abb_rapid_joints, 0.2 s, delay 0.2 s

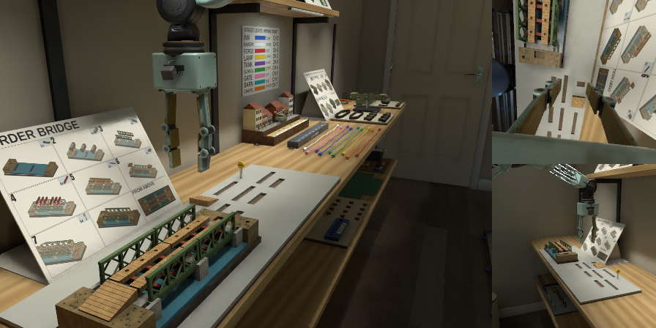R joints -15 57 58 0 66 -75, 1009 259 169, 0 1 -100, 100 -1 0, 68. Torso joints 163. Camera 490 1019 430, 42 -86 -29, -90 -44 0
MoveAbsJ [-14.7,56.6,57.9,0.4,65.7,-74.8], vmax, fine, tool0;
g_MoveTo 68.1;
Set_torso [163.3];

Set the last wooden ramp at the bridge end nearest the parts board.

MoveAbsJ [-9.9,59.7,57.9,-0.7,62.5,-79.2], vmax, fine, tool0;
